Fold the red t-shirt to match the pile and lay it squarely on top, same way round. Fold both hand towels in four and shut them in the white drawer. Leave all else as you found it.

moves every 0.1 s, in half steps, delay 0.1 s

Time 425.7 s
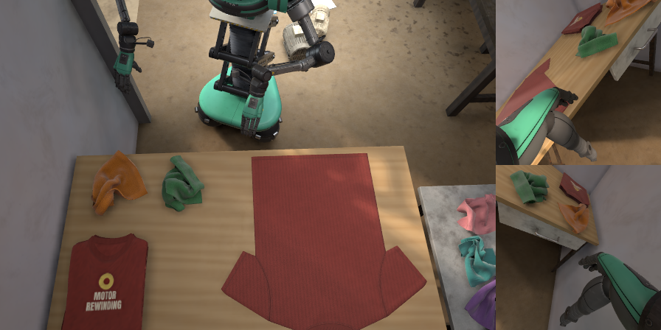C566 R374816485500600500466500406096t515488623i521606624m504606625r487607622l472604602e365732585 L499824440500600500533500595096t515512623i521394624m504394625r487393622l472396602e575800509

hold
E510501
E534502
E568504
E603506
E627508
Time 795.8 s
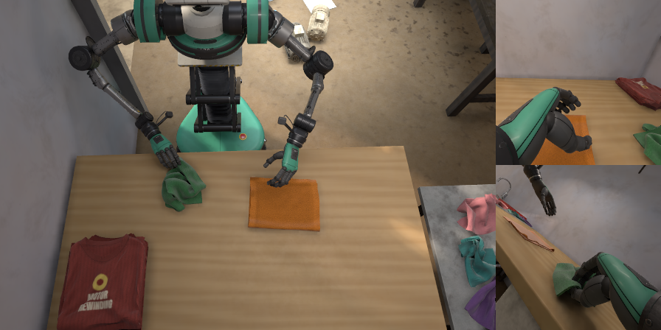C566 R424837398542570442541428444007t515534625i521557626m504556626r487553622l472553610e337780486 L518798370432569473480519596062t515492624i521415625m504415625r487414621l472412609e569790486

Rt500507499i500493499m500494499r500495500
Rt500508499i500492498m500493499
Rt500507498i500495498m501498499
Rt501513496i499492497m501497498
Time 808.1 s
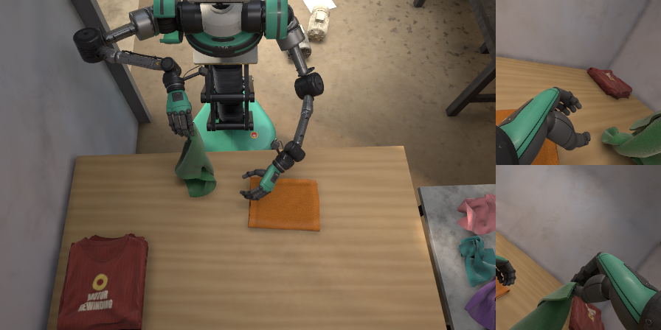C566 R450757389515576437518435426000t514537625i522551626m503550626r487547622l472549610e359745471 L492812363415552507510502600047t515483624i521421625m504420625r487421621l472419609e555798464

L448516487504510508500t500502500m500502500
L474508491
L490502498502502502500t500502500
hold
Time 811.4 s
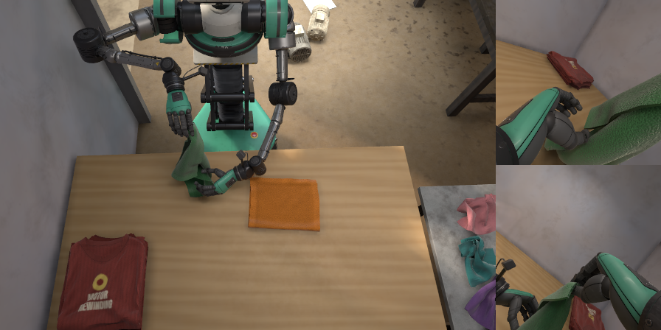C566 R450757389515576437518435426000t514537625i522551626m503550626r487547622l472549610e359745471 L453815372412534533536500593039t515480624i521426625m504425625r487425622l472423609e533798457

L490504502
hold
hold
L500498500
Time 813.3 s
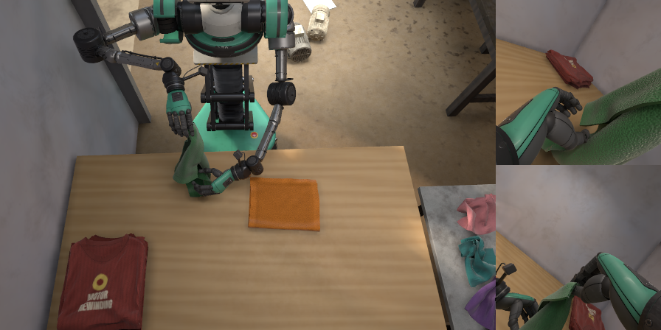C566 R450757389515576437518435426000t514537625i522551626m503550626r487547622l472549610e359745471 L451816373412535533535500594040t515481624i521425625m504425625r487425622l472423609e532799458

L482512512500496500500t500501500
L480508508500490500500i500499500
L478506508502486500500
L478502506500486500500t500501500m500499500r500499500l500499500
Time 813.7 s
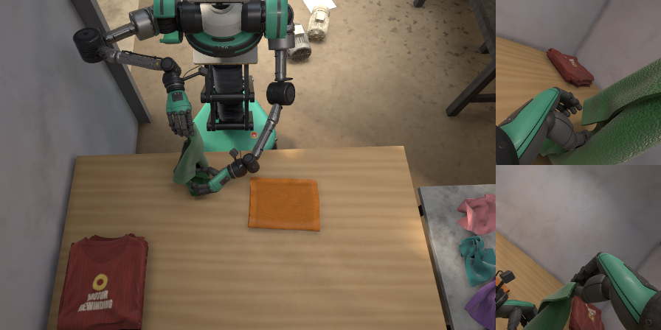C566 R450757389515576437518435426000t514537625i522551626m503550626r487547622l472549610e359745471 L447818374411535529530500595042t515481624i521424625m504425625r487424622l472422609e532802461

L476502505500486500500
L476500503500488502500
L480500504500490502500
L486500502500494500500
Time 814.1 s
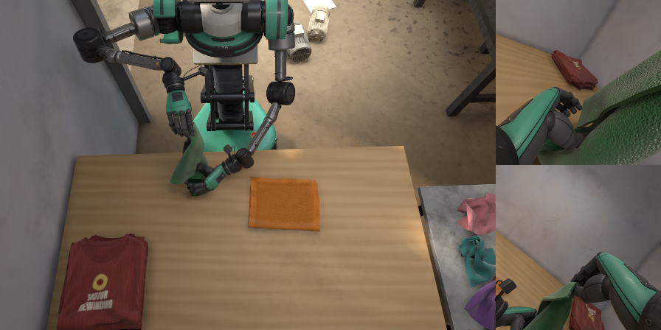C566 R450757389515576437518435426000t514537625i522551626m503550626r487547622l472549610e359745471 L443819375408534521522500597043t515482624i521424625m504424625r487423622l472422609e532805463

L494500502500496500500
hold
hold
hold
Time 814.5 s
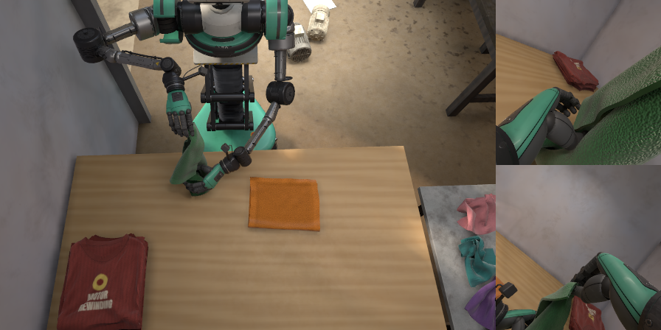C566 R450757389515576437518435426000t514537625i522551626m503550626r487547622l472549610e359745471 L442819375408534519521500598043t515482624i521424625m504424625r487423622l472422609e532806464

hold
hold
hold
hold
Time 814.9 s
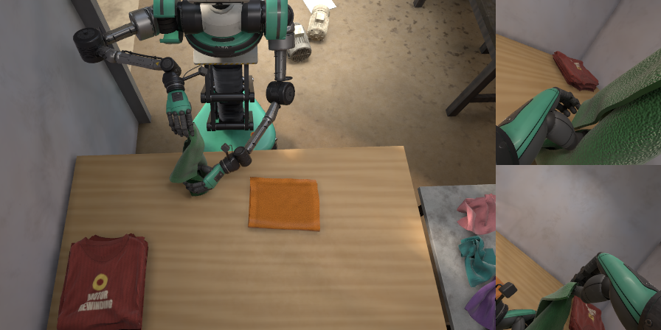C566 R450757389515576437518435426000t514537625i522551626m503550626r487547622l472549610e359745471 L442819375408534519521500598043t515482624i521424625m504424625r487423622l472422609e532806464

hold
hold
hold
hold
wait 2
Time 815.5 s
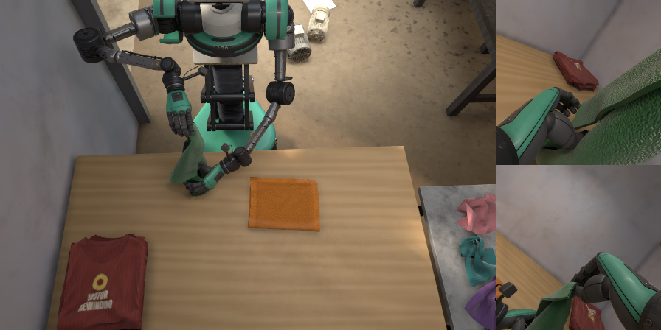C566 R450757389515576437518435426000t514537625i522551626m503550626r487547622l472549610e359745471 L442819375408534519521500598043t515482624i521424625m504424625r487423622l472422609e532806464

hold
hold
hold
hold
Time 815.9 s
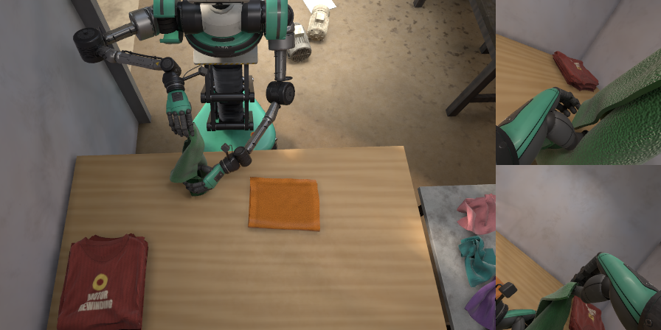C566 R450757389515576437518435426000t514537625i522551626m503550626r487547622l472549610e359745471 L442819375408534519521500598043t515482624i521424625m504424625r487423622l472422609e532806464

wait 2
L504498500
L508498498
L514496498
L518492498
L518486498
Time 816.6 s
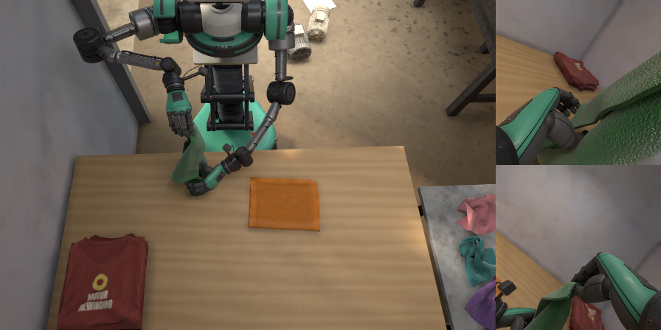C566 R450757389515576437518435426000t514537625i522551626m503550626r487547622l472549610e359745471 L444818374408534519521500598043t515482624i521424625m504424625r487423622l472422609e533806464

L514484500
L506480502
L502480504
L500482504500500498500
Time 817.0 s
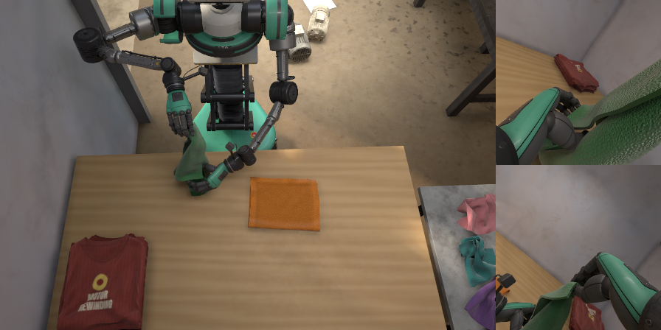C566 R450757389515576437518435426000t514537625i522551626m503550626r487547622l472549610e359745471 L446815375408534519521500598043t515482624i521424625m504424625r487423622l472422609e535805464

L500486504
hold
hold
hold
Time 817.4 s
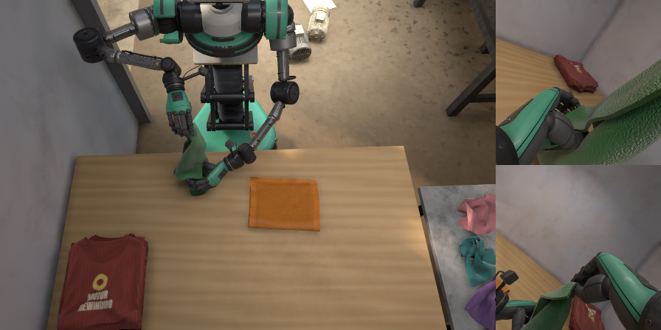C566 R450757389515576437518435426000t514537625i522551626m503550626r487547622l472549610e359745471 L446813375408535519520500598043t515482624i521424625m504424625r487423622l472421609e536805463

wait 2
L502500500t500502500i500498500m500499500r500499500l501498500
L502504498t500503500i500497500m500497500r500497500l501497500
L504510496t500505500i500495500m500495500r500495500l500495500
L504512494t500503500i500498500m500498500r500498500l500498500
L506512490t500507500i500494500m500494500r500494500l500494500
L506508490500500502500t500502500i500498500m500498500r500498500l500498500
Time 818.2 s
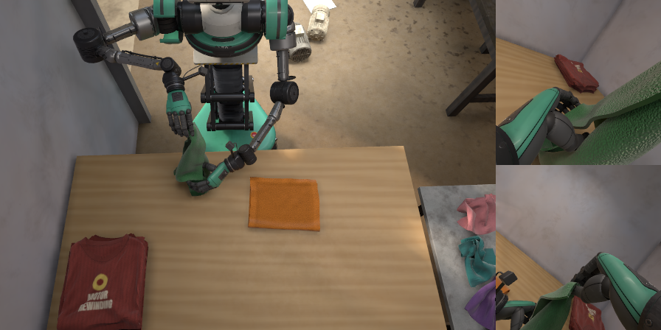C566 R450757389515576437518435426000t514537625i522551626m503550626r487547622l472549610e359745471 L447815374408535519521500598054t515488624i521419625m504419625r487418622l472416609e535805463

L506504490t500506500i500493500m500494500r500493500l500494500
L504498490t500502500i500498500m500498500r500498500l500499500
L504494490t500507500i500494500m500494500r500494500l500495499
L504492490t500502500i500499500m500498500r500499500l500499500
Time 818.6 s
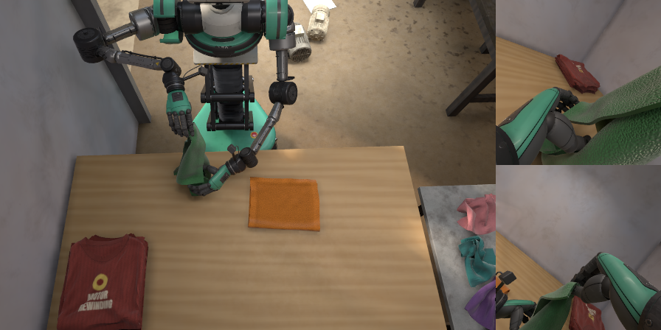C566 R450757389515576437518435426000t514537625i522551626m503550626r487547622l472549610e359745471 L448816372408534519521500598063t515492624i521414625m504414625r487414622l472412609e534804462

L504492490t500506500i500494500m500494500r500494500l500495498
L502490492t500510500i500490500m500490500r500490500l500492497
L500486496r500490500
L498484498
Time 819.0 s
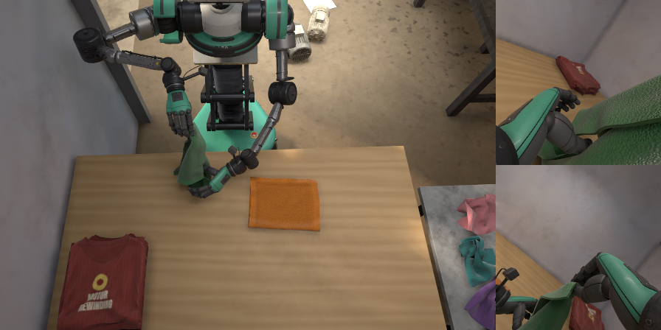C566 R450757389515576437518435426000t514537625i522551626m503550626r487547622l472549610e359745471 L448814370408534519520500598082t514501624i522404626m504405626r487404622l472404606e534803461

L498484500
L498488502m500499500
hold
hold
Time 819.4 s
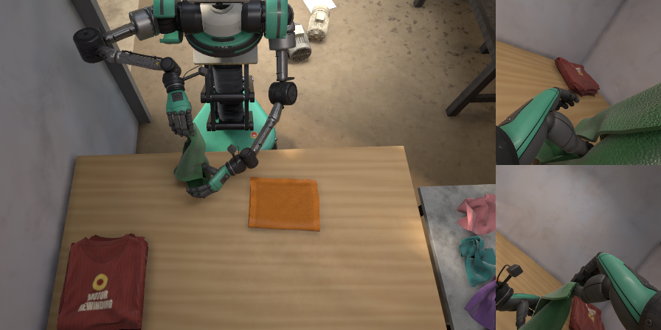C566 R450757389515576437518435426000t514537625i522551626m503550626r487547622l472549610e359745471 L448811370408534519520500598088t514505624i522402625m504402626r487401622l472401605e534802461

hold
hold
L500500500
hold
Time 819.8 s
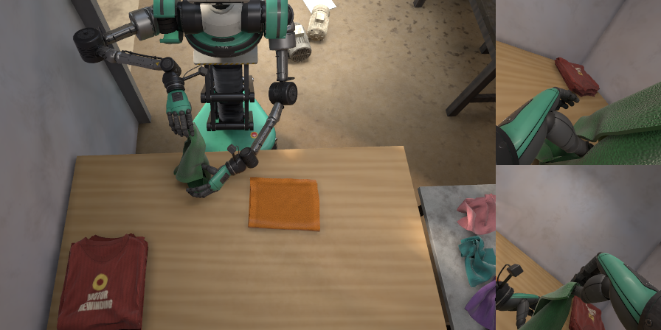C566 R450757389515576437518435426000t514537625i522551626m503550626r487547622l472549610e359745471 L448811370408534519520500598088t514505624i522402625m504402626r487401622l472401605e534802461

hold
hold
hold
L496498500
L490498500t501499500i499501500m500501500r500502500
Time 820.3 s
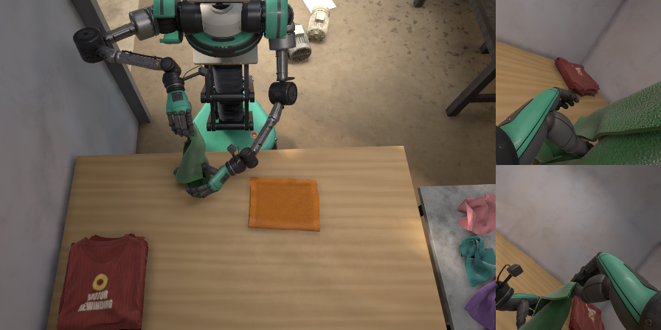C566 R450757389515576437518435426000t514537625i522551626m503550626r487547622l472549610e359745471 L448811370408534519520500598088t514505624i522402625m504402626r487401622l472401605e534802461

L486498502l500501500
L488498502t500496500i500503500m500502500l501500500
L492498504t500497501i500501500m500501500r500505500l500503502
L496498504t500492501i500504501m500502500r500506500l500505502
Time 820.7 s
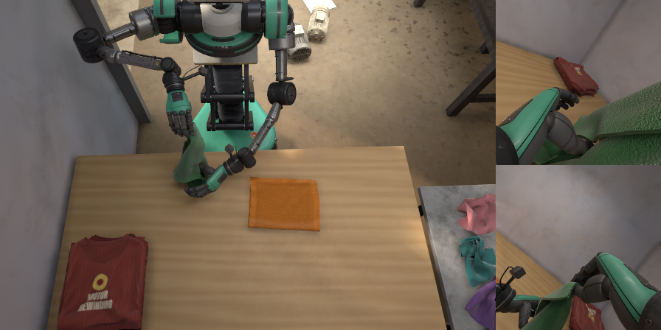C566 R450757389515576437518435426000t514537625i522551626m503550626r487547622l472549610e359745471 L446811370408534519520500598082t515501624i521405625m504403625r487404622l472402606e533802460

L498500506t500496500i500504500m500504500r500503500l499500500
L502500506m500505500r500505500l500502501
L502500506t500498500i500502500m500505500r500505500l500505502
L502498506t500496500i500504500m500505500r500505500l501508503
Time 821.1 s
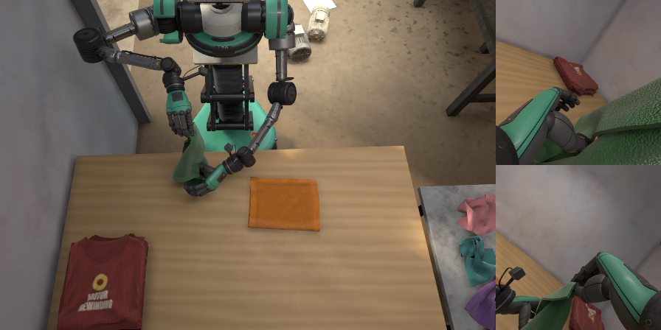C566 R450757389515576437518435426000t514537625i522551626m503550626r487547622l472549610e359745471 L445811371408534519520500598073t515497625i521409626m504408625r487411622l472407608e533802461

L500498506m500505500r500505500l500503501
L502500506t500495500i500505500m500505500r500505500l500506500
L502500506t500497500i500504500m500505500r500505500l500504500
L502500508t500495500i500506500m500505500r500505500l500505500
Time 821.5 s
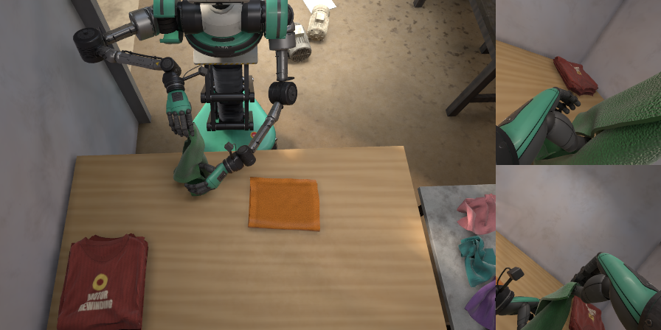C566 R450757389515576437518435426000t514537625i522551626m503550626r487547622l472549610e359745471 L446811372408534519520500598062t515491625i521415626m504415626r487417622l472415609e534803462

L500500508t500497500i500504500m500505500r500505500l500505500
L500500508t500495500i500506500m500505500r500505500l500505500
L500500506t500496500m500505500r500505500l500505500
L502498506t500494500i500507500m500505500r500505500l500505500e510498498
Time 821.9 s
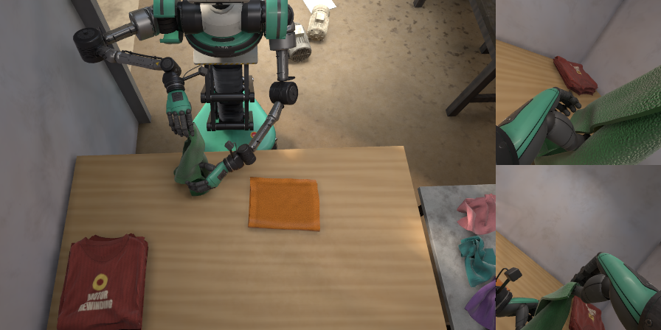C566 R450757389515576437518435426000t514537625i522551626m503550626r487547622l472549610e359745471 L446811374408534519520500598050t515486625i521421626m504421626r487423622l472421609e535804463

L502500506t500491500i500506500m500505500r500505500l500505500
L502498506500500498500t500494500i500506500m500505500r500505500l500505500
L500500508t500495500i500506500m500505500r500505500l500505500
L500498508t500495500i500506500m500506500r500505500l500505500
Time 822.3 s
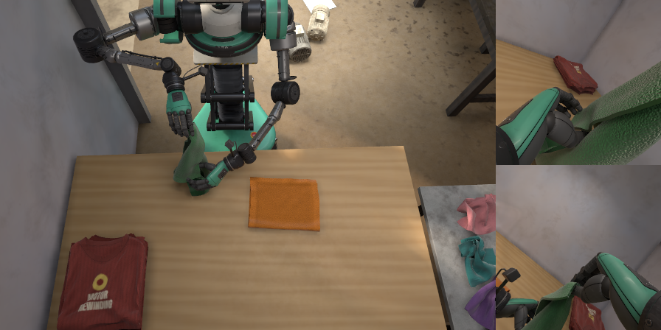C566 R450757389515576437518435426000t514537625i522551626m503550626r487547622l472549610e359745471 L446811375408535519520500598034t515478625i521430626m504428626r487431622l472429609e537804463

L500500508t500495500i500506500m500506500r500505500l500505500
L502500506t500494500i500506500m500506500r500505500l500505500
L502500506t500494500i500506500m500506500r500505500l500505500
L502500506t500494500i500507500m500506500r500505500l500505500
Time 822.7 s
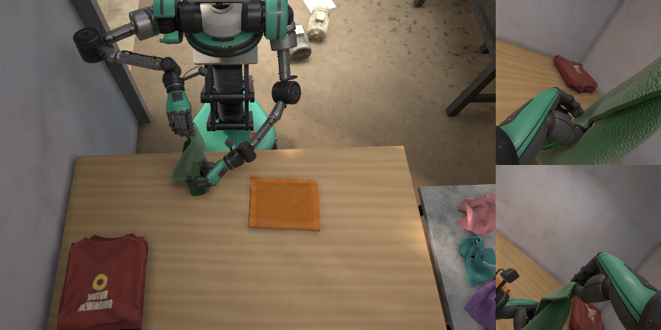C566 R450757389515576437518435426000t514537625i522551626m503550626r487547622l472549610e359745471 L446811376408535519520500598020t515472625i521437626m504435626r487436622l472434609e538805464

L502500506t500495500m500506500r500505500l500505500
L502500506t500494500i500506500m500506500r500506500l500505500
L500500506t500494500i500507500m500506500r500506500l501506500
L500498508t500494499i500507499m500506499r500506500l501506500
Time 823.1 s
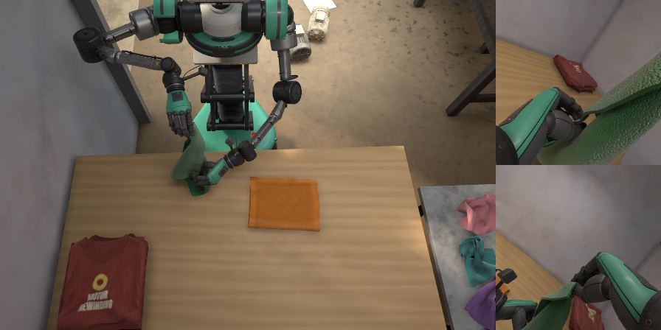C566 R450757389515576437518435426000t514537625i522551626m503550626r487547622l472549610e359745471 L446811377408535519520500598006t515465625i521444626m504443626r487444622l472441609e539805464

Lt500494500i500508499m500506500r500506500l500506500
Lt500494500i500507499m500506500r500506500l500505500
Lt500497499m500506499r500506500l500506500
Lt500493498i500504498m500503498
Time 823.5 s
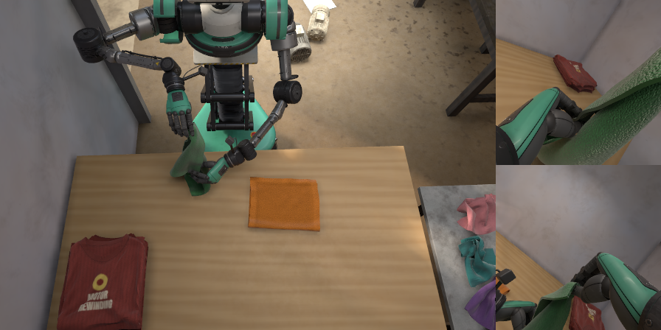C566 R450757389515576437518435426000t514537625i522551626m503550626r487547622l472549610e359745471 L446811378408535519520500598002t515464626i521448626m504447627r487451622l472448610e539805465

Lt500486496i499507498m500504498
Lt501480494i499509497m500505497
Lt501478493i499510496m501507497
hold
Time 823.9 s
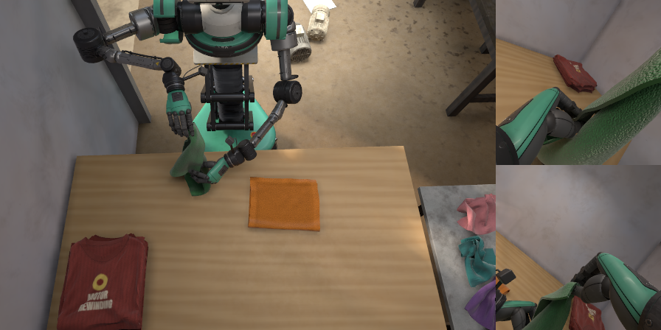C566 R450757389515576437518435426000t514537625i522551626m503550626r487547622l472549610e359745471 L446811378408535519520500598001t515463626i521448626m504447627r487453622l472451609e539805465

hold
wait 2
R492492502502502496500 L510492502498498496500
R486482504504502492500 L518482504496494492500
R476472505504502486500 L530468509490490486500
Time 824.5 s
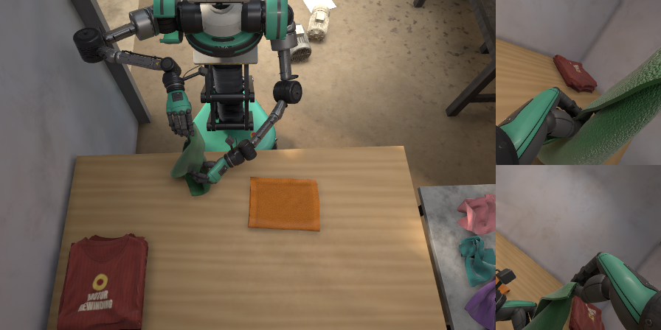C566 R449756389516576437517436425000t514537625i522551626m503550626r487547622l472549610e358745472 L448811378409536518520500598000t516462626i522447626m505447627r487453622l472451609e541805465

R472466505504502484500 L536458515488488482500
R468466505506504482500 L542452515488486480500
R470466505506504482500 L540450515488486480500
R470470505506504482500 L538450513488486480500
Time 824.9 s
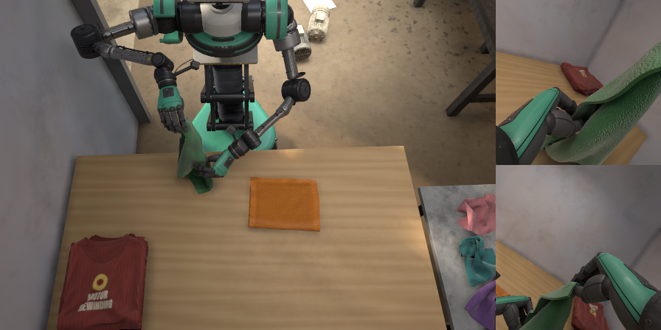C566 R444750390523577440508437423000t514537625i522551626m503550626r487547622l472549610e355745477 L455803380413548507511506599000t516462626i522447626m505447627r487453622l472451609e551803466

R472474505506502484500 L536450513488488480500m500507496
R472476503506502484500 L534448513488488480500
R474478503506502484500 L534446515488488480500
R474480503506504484500 L532446515488488480500
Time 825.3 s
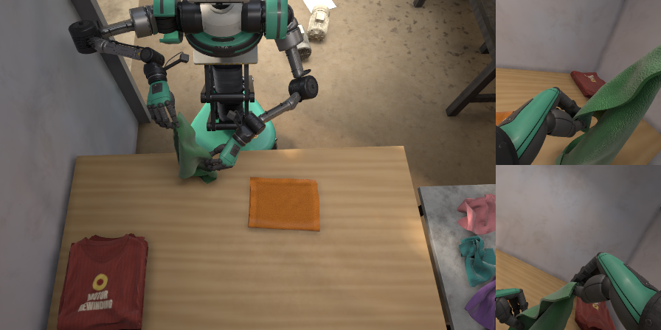C566 R438744391532576443499440420000t514537625i522551626m503550626r487547622l472549610e352745482 L463792382421561493502514599000t516462626i522447627m504446627r487453622l472451609e557800466

R476482503506504484500 L530446515490488482500
R478482502506502484500 L528446515490488482500
R480484502506502484500 L526446515490488482500
R480488502504502484500 L526444515488488482500
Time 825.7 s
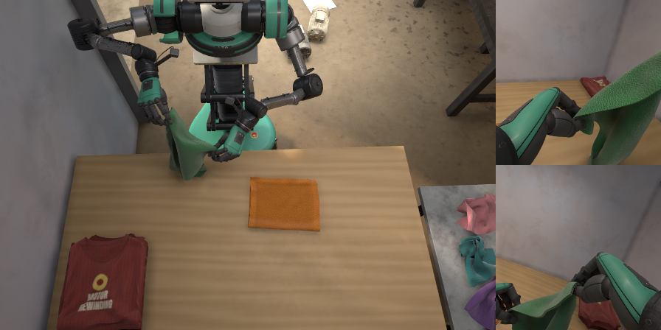C566 R434741392538575445492444418000t514537625i522551626m503550626r487547622l472549610e351746486 L469783384429569484497520598000t516462626i522447627m504446627r487453622l472451609e560796464

R480488504504504486500 L524444515488488482500e512466482
R482490502506502486500 L524442515490490482500
R484488502506502486500 L522444514490490482500
R486492502506502484500 L522444514490488482500
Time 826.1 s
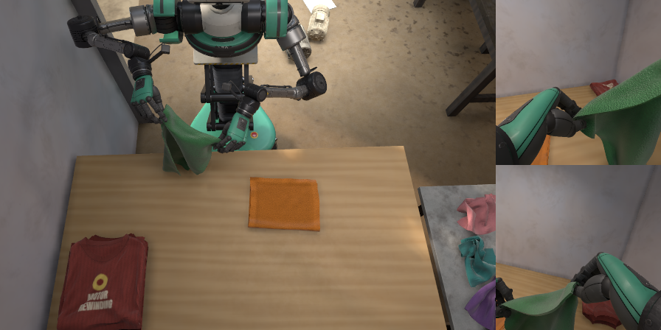C566 R430739392545572447484448416000t514537625i522551626m503550626r487547622l472549610e349747489 L474771386440575473492528596000t516462625i522446627m504446627r487453622l472451609e562789461

R486492502504504484500 L518444514490488482500
R488494500504504486500m501494497 L516442514490490482500
R490494500504502486500 L514440514490490482500
R494494502506502486500 L512440514490488482500
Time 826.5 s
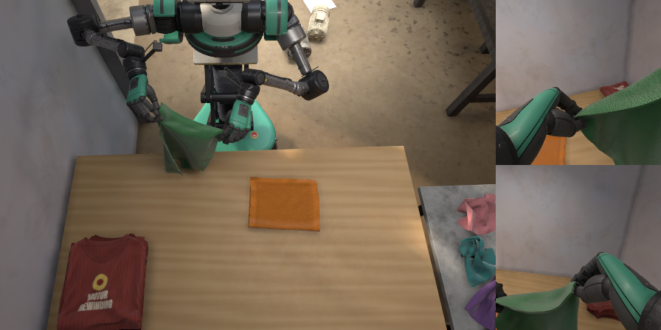C566 R428738392551569449477453415000t514537625i522551626m503550626r487547622l472549610e349747491 L478760389452580464489535593000t516461625i522446627m504446627r487453622l472451609e561782456

R496494502506502484500 L512440516490488482500
R496496502506502486500 L510440516490488484500
R496498500504502486500 L510440514490490484500
R496498500504504486500 L508440514490490484500
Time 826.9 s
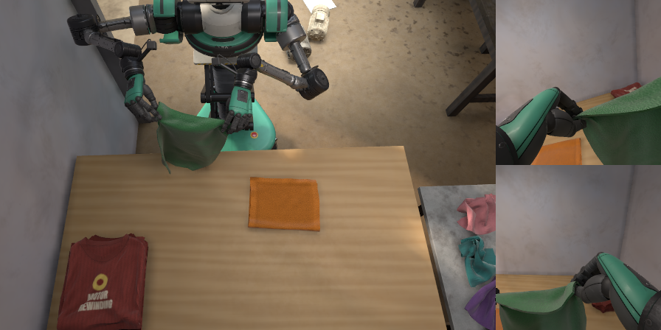C566 R427737392557566451472459413000t514537625i522551626m504550626r487547622l472549610e348748492 L481748391465582455485543589000t516461625i522446627m504446627r487453622l472451609e558773452

R496498500504504486500 L508442514490490482500e488446482
R498498502504502488500 L506452512492490486500e490452486
R498498502504500492500 L504464508494492490500
R500498500502500496500 L502480504
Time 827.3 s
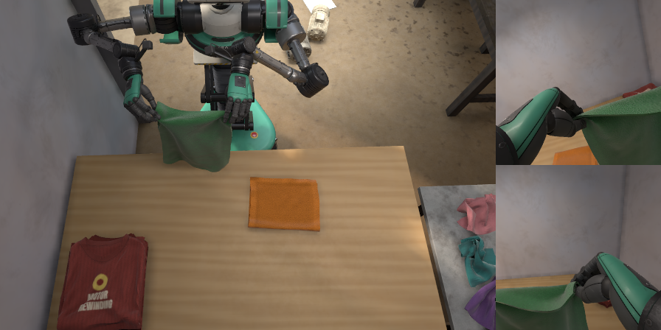C566 R427736392562562451467464413000t514537625i522551626m504550626r487547622l472549610e348748493 L483738393477582448485550585000t516461625i522446627m504446627r487453622l472451609e556764449

hold
hold
hold
hold
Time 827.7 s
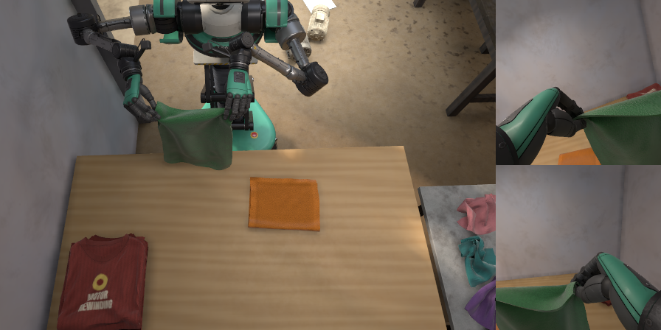C566 R427736392562562452466465412000t514537625i522551626m504550626r487547622l472549610e348748492 L483736393479582447484551585000t516461625i522446627m504446627r487453622l472451609e556763448

hold
hold
hold
hold
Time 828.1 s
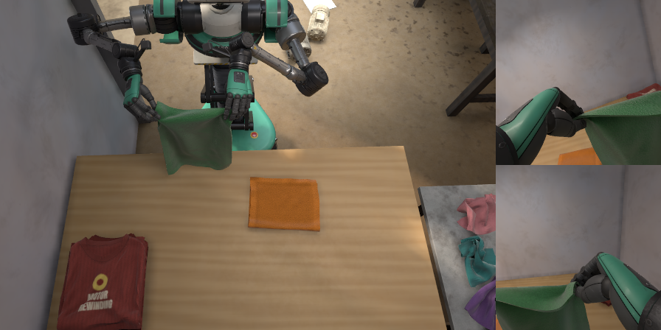C566 R427736392562562452466465412000t514537625i522551626m504550626r487547622l472549610e348748492 L483736394479582447485551585000t516461625i522446627m504446627r487453622l472451609e556763449

hold
hold
hold
hold
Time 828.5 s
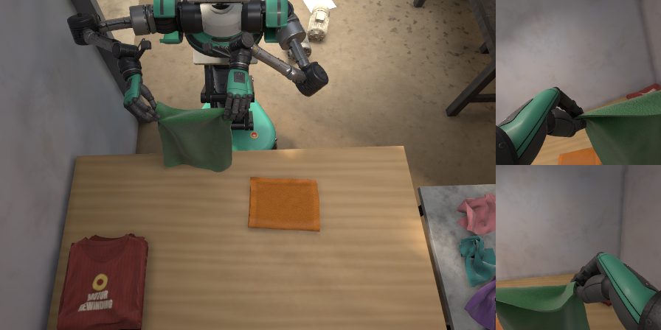C566 R427736392562562452466465412000t514537625i522551626m504550626r487547622l472549610e348748492 L483736394479582447485551585000t516461625i522446627m504446627r487453622l472451609e556763449

hold
hold
hold
hold
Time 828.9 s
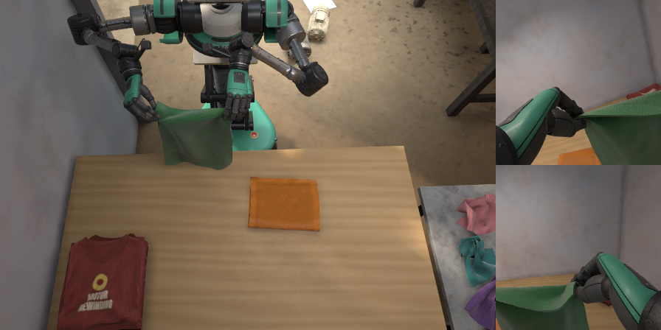C566 R427736392562562452466465412000t514537625i522551626m504550626r487547622l472549610e348748492 L483736394479582447484551585000t516461625i522446627m504446627r487453622l472451609e556763449

hold
hold
hold
hold
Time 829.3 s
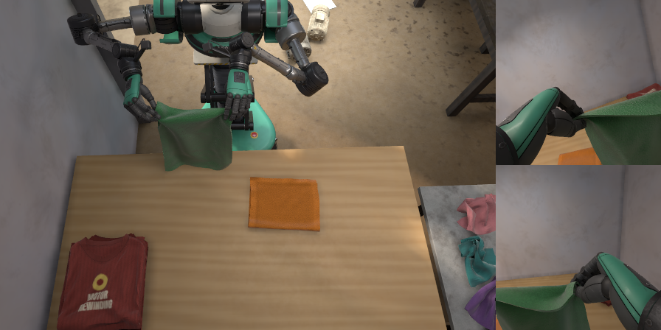C566 R427736392562562452466465412000t514537625i522551626m504550626r487547622l472549610e348748492 L483736394479582447484551585000t516461625i522446627m504446627r487453622l472451609e556763449

hold
hold
hold
hold
